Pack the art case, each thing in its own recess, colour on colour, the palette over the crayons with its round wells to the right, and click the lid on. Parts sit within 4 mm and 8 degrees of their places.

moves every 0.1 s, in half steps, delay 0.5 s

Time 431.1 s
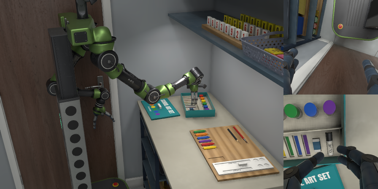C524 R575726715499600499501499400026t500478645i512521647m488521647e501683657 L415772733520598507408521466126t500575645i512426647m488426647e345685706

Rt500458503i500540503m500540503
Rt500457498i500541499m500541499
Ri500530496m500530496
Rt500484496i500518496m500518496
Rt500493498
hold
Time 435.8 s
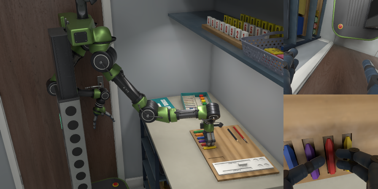C524 R583748617502599486514486402019t500481629i512517630m488517631e498691618 L415772733520598507408521466126t500575645i512426647m488426647e345685706

hold
Rt500503502i500495500m500495500
Rt500503501
Rt500503501m500495500
Rt500504501i500495500m500495500
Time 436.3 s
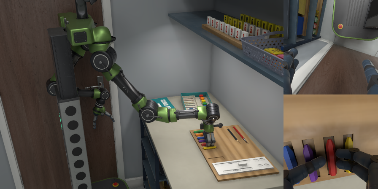C524 R583748617502599487514486402017t500483628i512517630m488517631e498691618 L415772733520598507408521466126t500575645i512426647m488426647e345685706

Ri500495500m500495500
Rt500499501i500499500m500499499
Rt500500499i500498499m500498498
Rt500501498i500498498
R496500499t500503499i500497498m500496498
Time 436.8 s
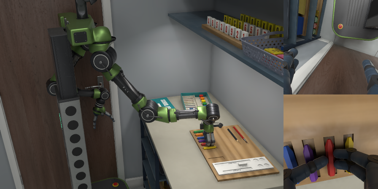C524 R583749617502599487514486402009t500487628i512513630m488512631e498691618 L415772733520598507408521466126t500575645i512426647m488426647e345685706

R496492499
R496480499
R498468502
R499444512502502500500
